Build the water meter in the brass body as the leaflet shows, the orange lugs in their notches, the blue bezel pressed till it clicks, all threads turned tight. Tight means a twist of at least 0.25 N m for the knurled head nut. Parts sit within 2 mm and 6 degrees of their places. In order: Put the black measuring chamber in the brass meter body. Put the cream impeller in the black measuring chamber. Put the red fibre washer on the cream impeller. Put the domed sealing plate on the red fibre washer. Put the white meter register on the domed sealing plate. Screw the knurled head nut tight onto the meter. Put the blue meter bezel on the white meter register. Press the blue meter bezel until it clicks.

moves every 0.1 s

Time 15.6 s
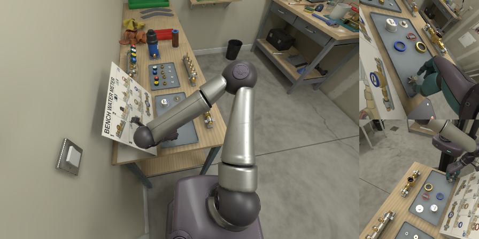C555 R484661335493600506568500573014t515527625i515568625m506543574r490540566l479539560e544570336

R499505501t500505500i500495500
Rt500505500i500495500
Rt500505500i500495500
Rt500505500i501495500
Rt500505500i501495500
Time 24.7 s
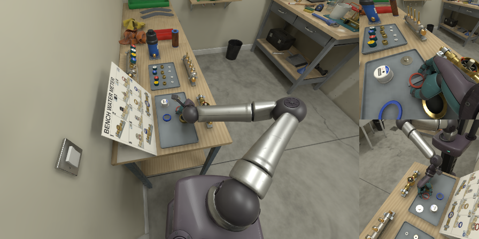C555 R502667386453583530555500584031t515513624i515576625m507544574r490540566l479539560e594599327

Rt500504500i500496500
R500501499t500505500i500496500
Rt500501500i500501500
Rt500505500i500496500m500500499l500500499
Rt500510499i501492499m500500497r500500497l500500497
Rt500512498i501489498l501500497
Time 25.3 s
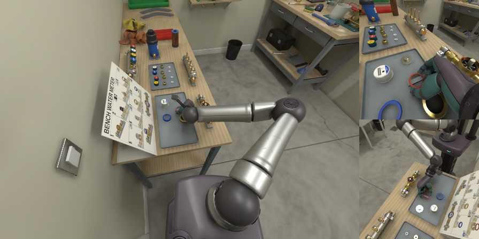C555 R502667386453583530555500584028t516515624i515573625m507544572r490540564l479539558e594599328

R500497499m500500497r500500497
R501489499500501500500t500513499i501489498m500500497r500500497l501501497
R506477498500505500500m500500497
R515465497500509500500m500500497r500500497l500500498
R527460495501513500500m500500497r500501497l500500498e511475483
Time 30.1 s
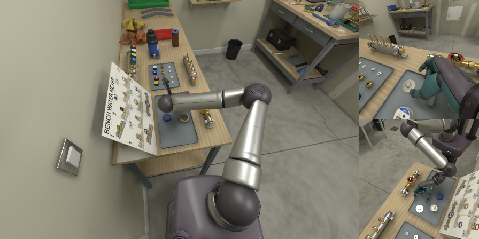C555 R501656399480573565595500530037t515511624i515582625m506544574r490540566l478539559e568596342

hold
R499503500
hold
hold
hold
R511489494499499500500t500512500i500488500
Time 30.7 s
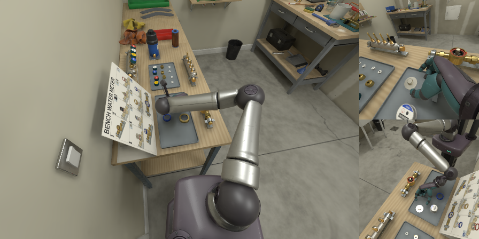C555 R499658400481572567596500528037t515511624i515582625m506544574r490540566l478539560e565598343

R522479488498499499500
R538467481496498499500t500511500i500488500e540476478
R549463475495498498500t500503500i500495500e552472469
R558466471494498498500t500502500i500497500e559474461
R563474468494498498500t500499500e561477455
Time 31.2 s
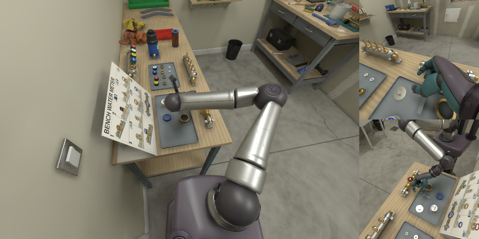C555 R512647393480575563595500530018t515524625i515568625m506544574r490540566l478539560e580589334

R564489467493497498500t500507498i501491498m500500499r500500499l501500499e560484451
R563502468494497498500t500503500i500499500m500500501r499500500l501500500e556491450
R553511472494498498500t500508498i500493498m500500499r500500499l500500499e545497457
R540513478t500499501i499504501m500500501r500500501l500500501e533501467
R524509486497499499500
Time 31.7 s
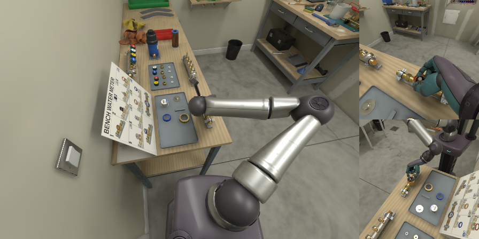C555 R535647382480581556594500533009t515530623i515563624m506544573r490540566l479539559e600586317

R512505493
hold
hold
hold
R500504502
R499508504
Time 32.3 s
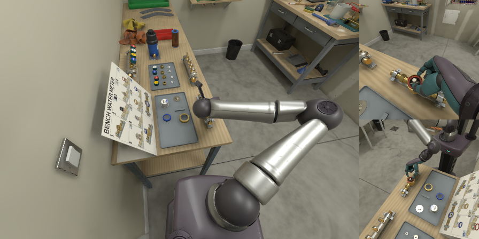C555 R538649380480582554594500534014t515526625i515567626m506544574r490540567l479539560e603586314

R498512506
R498512506
R498509504
hold
hold
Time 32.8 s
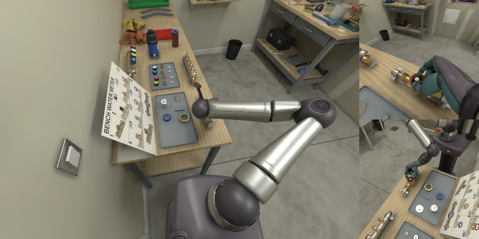C555 R537652382480581555594500534014t516527625i515567625m506544574r490540567l479539560e602588316

hold
Rt499506500i500495500
hold
Rt499506500i500494500
Rt499505500i500494500
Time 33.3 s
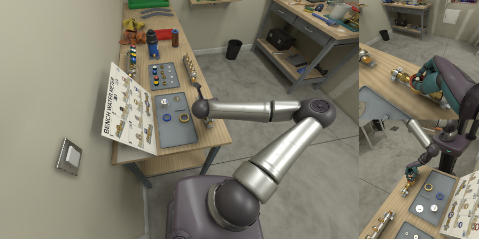C555 R537653383480582555594500534005t515533625i515561626m506544574r490540567l479539560e602588316

Rt500505500i501495500
Rt500505500i501494500
Rt500502499i500497499
Rt500506498i500493498m500500499r500500499l500500499
Rt501510496i502490496m500500497r500500497l500500497
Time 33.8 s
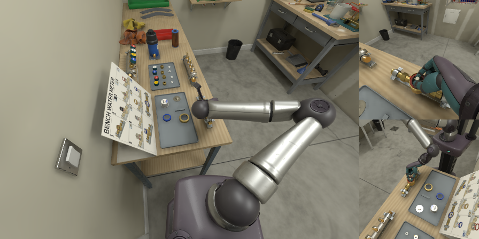C555 R537653382480582554594500534001t515535625i516558626m506544574r490540566l479539560e602588316

Rt501512496i502489496l501500497
Ri502489496m500500497r500500497
Rt501512496i501488496m500500497r500500497l501501497
Rm500500497r500500497
Rm500500497r500500497l500500498
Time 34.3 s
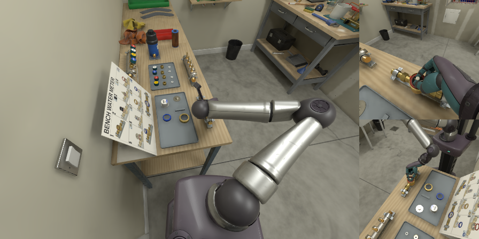C555 R537653382480582554594500534000t515536624i516557626m507544569r490540561l479540555e602588316

Ri502488496m500500497r500500497l500500498
hold
Rt502511497m500500497r500501497l500501498
R500499499
R500498499m500500497l500501498
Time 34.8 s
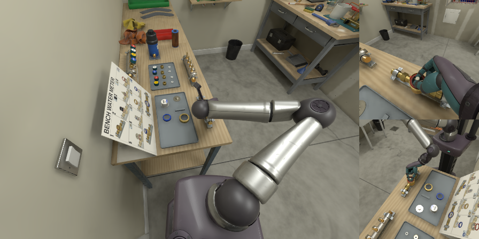C555 R537653382480582554594500534000t515536624i516557626m507544565r490541557l479540552e602588316

R500497500500496500500t502512496i502489496r499501499
R501497500500490500500
R502498500501483500500
R502499499501479500500m500501499r500502499l500501500e524502470
R502499499501481500500
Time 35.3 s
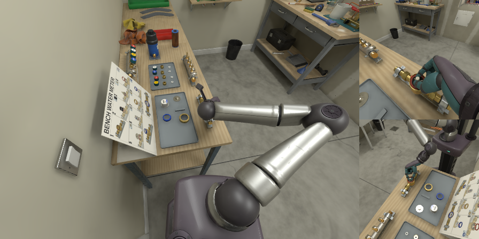C555 R537652383471581551587500549000t515536624i516557626m507545563r490543556l478542551e606587311

hold
R500499499500494500500
hold
hold
hold
R500501499
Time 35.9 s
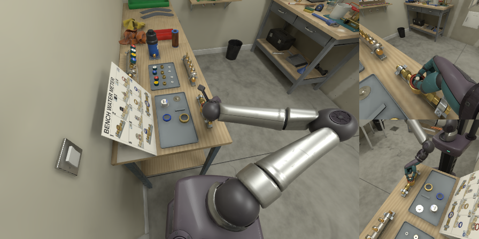C555 R537652383468581548583500556000t515536624i516557626m507545563r490543556l478542551e609588306

R500503500
R500505500
R500505499
R500504499
hold
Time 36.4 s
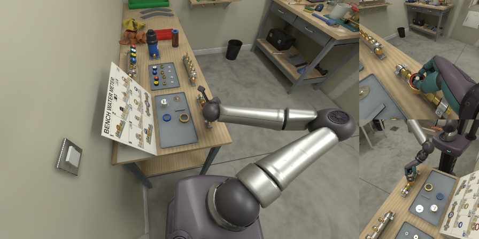C555 R537654383468581548583500556000t516536624i516557626m507545563r490543556l478542551e609588307

hold
hold
R500500498t501506498i501494498
R500499497t499500500i500499500
Rt500498500i500502500
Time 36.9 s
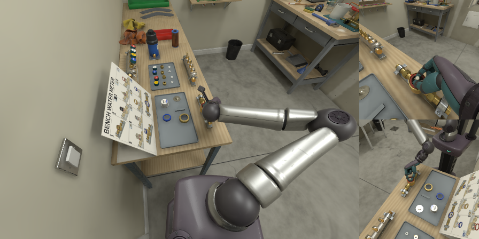C555 R538654383468581548583500556002t516535624i516558626m507545563r490543556l478542551e609588307

Rt500496500i500504500
hold
Ri499503500
Rt499496500i499503500
Ri499504500
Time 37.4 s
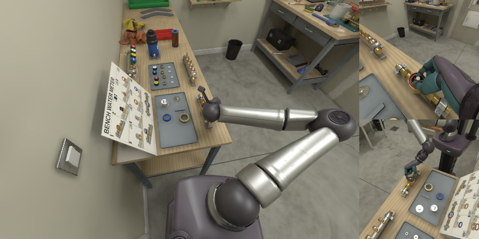C555 R538654382468581548583500556004t516534623i516559625m507545563r490543556l478542551e609588306

Rt499496501
Rt499496501i499505501
Rt499496501
Rt499495501i499505501
R500500499500497500500
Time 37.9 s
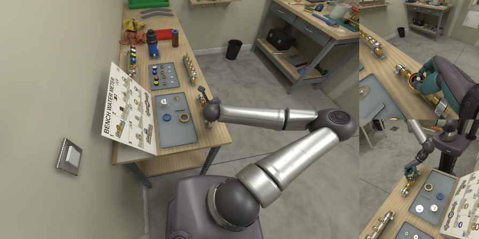C555 R538654382468581548583500556005t516533624i516560625m507545563r490543556l478542551e609588306

R500500499500491500500i499506502
R501500500500486500500
R502501500500482500500t499494501i499506502e516504474
R502501500500481500500
R501501500500480500500i499506501
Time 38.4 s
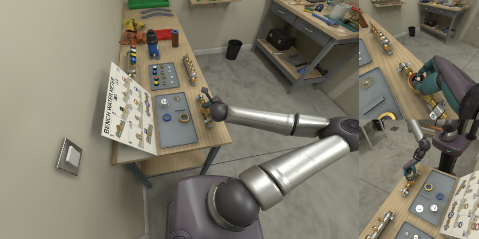C555 R538653382459582541570500571006t517532624i516561626m507545562r490543556l478542551e613588299

R501501501500481500500t498494502
R501501501500481500500t497493502
R501501501500484500500
R501501500500489500500
Ri499507501
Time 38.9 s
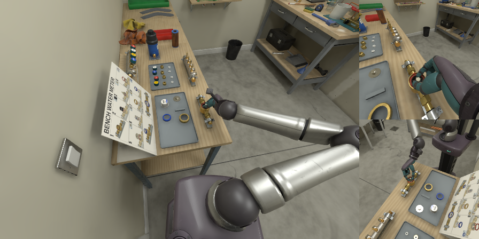C555 R538653383451582531554500584006t517532625i516561625m507545562r490543556l478542551e617587291

hold
Rt497493500
hold
hold
Rt497494501
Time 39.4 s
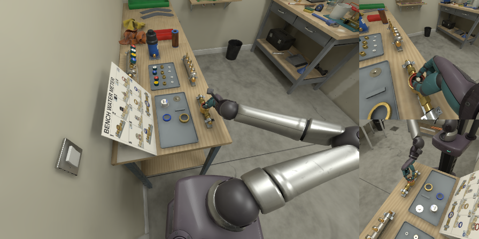C555 R538653383451581531553500585008t516531624i516562625m507545562r490543556l478542551e617587291

Rt498495501i499503501m499498512r500497510l501497509
Rt499502500i500496499m499498511l501497508
Rt500507498i501492497m500500505r500499505l501499504
Rt500510498i501490497m500500497r500500497l501500497
Rt501510497i502490497m500500497r500500497l501500497
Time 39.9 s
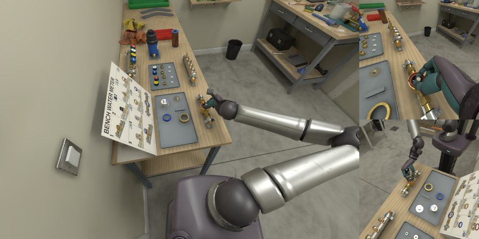C555 R538654383451582531553500585000t516535623i516556624m506543570r490541562l479539556e617587291

R499497499t500505499i501495499m500500497r500500497l500500498
R500497498t500503499i500497499m500500497r500500497l500500498
R501497497m500500497e503502496
R502498497t500504499i500496499m500500497r500501497l500501498e504503495
Re502502497
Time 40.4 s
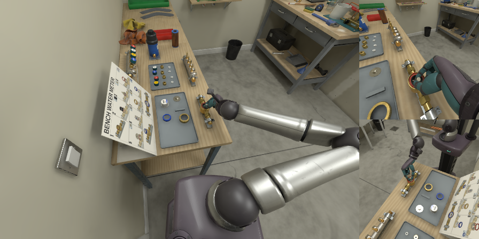C555 R538653382451582531553500585000t515535623i516556624m506544565r490541558l479540553e617587290

Rm500501498l500501499
Rt501505499r500501499l500501499
Rm500501499
Ri501495499l500501499
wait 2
R500500499t500506499i501494498
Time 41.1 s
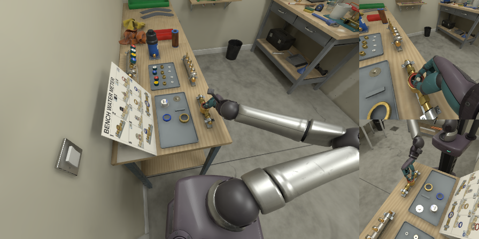C555 R538653382451582531553500585001t516535624i517556625m506545564r490542557l478542551e617587290

R500501498
R499501498500499500500
R497500497500497500500
R496500498500496500500t500507498i501493498r499501499
R495500498500496500500t500508497i501491497m500500499
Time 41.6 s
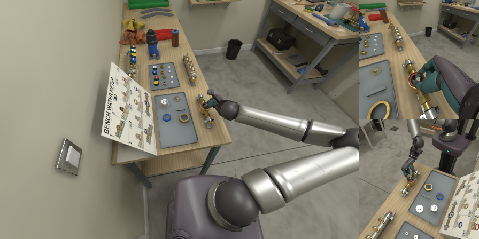C555 R538653382450582530551500586000t516535624i517557625m506545564r490542557l478542551e617587289

R494500499500496500500t500509497i501490496
R494499500500496500500t501510497i502488496
R495499501500495501500t502511496i502487495
R496499502500495501500
R498500503500495500500t501508497
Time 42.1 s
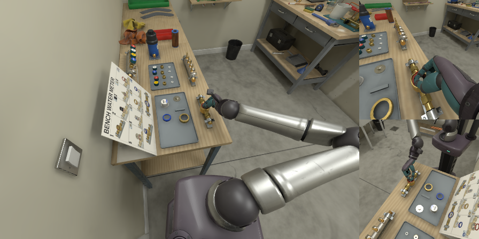C555 R536653382448581527546500589000t516540622i517551623m506545563r490543556l478542551e617586290

R500499504500496500500t501507498i501494498
R501500504500496500500t499498502i499503502m500499511r501497510l501497508
R502499504500496500500t499499502i499502502
R504499502500496500500t500501501i500500501
R504499501501495500500t500504500i500497500m500500503
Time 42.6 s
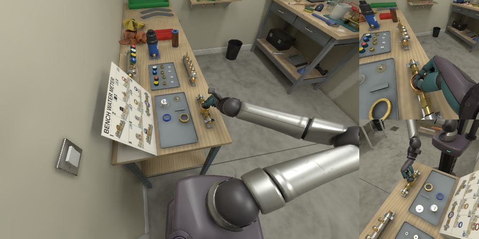C555 R536653384447581523541500591000t515539624i516553625m506544573r491540566l479539559e616585290

R505499500501496500500t500502500i500499500
Rt501506498i501493498m500500499r500501499l500501499
Rt501512495i502488495m500500497r500500497l501500497
Rt501515494i503486494l501500497
Rt499509497i501493497m500500497r499500497l501501497
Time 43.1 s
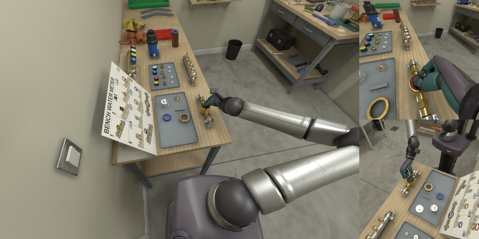C555 R537653384446581522537500593000t517540624i517550625m506544572r491540564l479539557e617584288

R500499499t499504499i500498500m500500497r499500497l500500497
Rm500500497r500500497l500501498
Ri500498499m500500497r500501498l500501499
Ri501497498
Rm500500499
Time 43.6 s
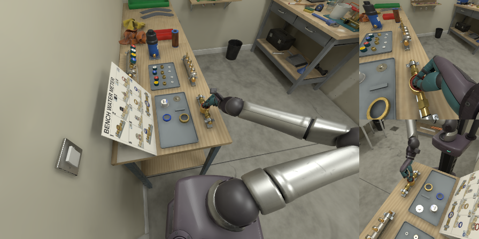C555 R537653384446581522537500593000t517539625i517550625m506544567r490541560l479540554e617584288

Ri500499500m500500502r500500501l500499502
Rt499515495i501490496
Rt500519494i502486494m500501499r500501499l500500499
Rm500500497r500501498
R500498499t500515495i502488495m500500498
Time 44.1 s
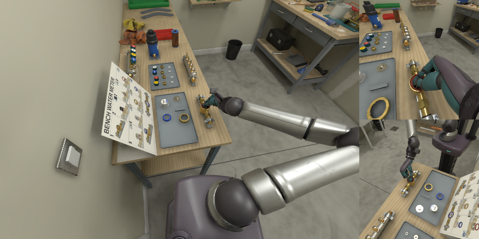C555 R537653384446581522537500593000t516541625i517550625m506544567r490542560l478540554e617584288

R500494498500501499500t499504498i500499499m500499503r500500502l501500502
R500492498499502497500t499492499i499511500m500500506r500499505l500500502
R500492498498503495500t499488499i498515500m500500506r500499503l500499505
R499494499497504493500t499489500m500500505r500500502
R498495499496505492500m500500502r500500502l501499503
